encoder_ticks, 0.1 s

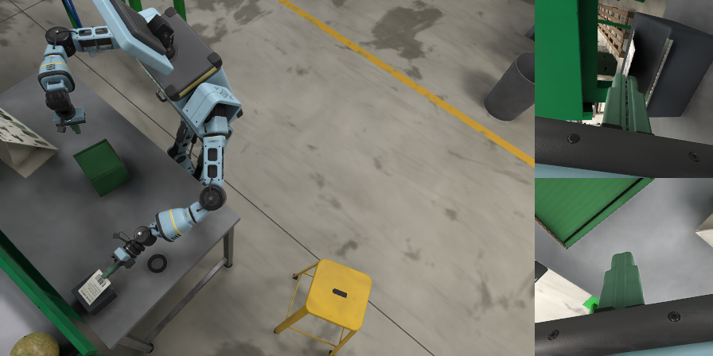R joints 108 30 -90 99 92 -92 3, 474 -115 232, 0 -1 -100, 91 -41 0, 0. L joints 60 51 -61 72 -23 -23 7, 687 461 113, 96 12 -26, -26 -4 -96, 0. Torso joints 481. Base. Camera 527 1043 1647, -35 -31 -88, -78 62 9
3278,2384,1029,3171,3095,1007,2083,0,2728,2634,1356,2872,1781,1782,2126,0,481,0,0,2048

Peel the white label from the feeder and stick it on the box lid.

3278,2385,1029,3172,3096,1007,2084,0,2799,2654,1299,2888,1870,1772,2079,0,481,0,0,2048
